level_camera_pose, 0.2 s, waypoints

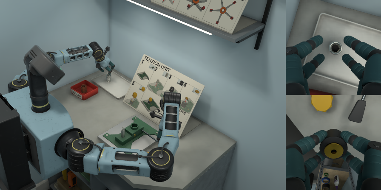R 166 1022 1107, 0 100 0, 50 0 87, 20, tips 20 -17 130, 19 19 130, -19 19 130, -19 -18 130. L -152 1083 1786, 26 84 47, 87 0 -49, 33, tips 19 24 131, 19 -25 131, -19 -24 131, -19 24 131. Base. Camera 1954, 3 58 82, 100 -6 0
R541756527500600500550500587020t500500500i500500500m500500500r500500500 L462771696526584547587500451033t500500500i500500500m500500500r500500500 B500500500

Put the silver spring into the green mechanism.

R541756527500600500550500587005t496525489i507462475m507461474r508537476 L463771698528582550587500451032i500499500
